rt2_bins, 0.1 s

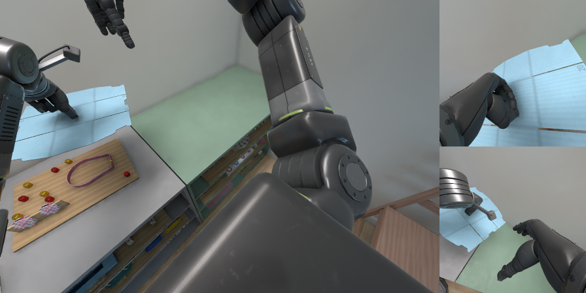R 462 -166 503, 0 0 -100, 100 0 0, 96, tips 15 -12 123, 21 106 124, 4 106 125, -13 107 122, -28 104 102. L 608 12 303, 0 0 -100, -100 -8 0, 0, tips 17 -36 106, 19 -52 108, 7 -44 67, -10 -42 59, -22 -41 54. Base. Head -45 52. Camera 47 -56 600, 43 -43 -79, -71 -71 0

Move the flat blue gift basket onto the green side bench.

0 128 128 128 128 128 128 0 128 128 128 128 128 128 128 128 128 128 128 128 128 128 128 128 128 128 128 128 128 254 128 128 128 128 128 128 128 128 128 128 128 128 128 128 128 130 106 129 128 128
